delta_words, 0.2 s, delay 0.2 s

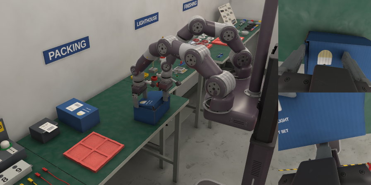R 136 789 1391, -1 100 0, 51 0 86, 0. L -16 793 1379, 5 99 10, 52 -11 85, 94. Base. Camera 911, -2 47 88, 100 3 0

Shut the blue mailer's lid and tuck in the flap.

R right 11 up 41 away 12 L right 1 down 8 away 1 tipaway 0 open 1 B500500500
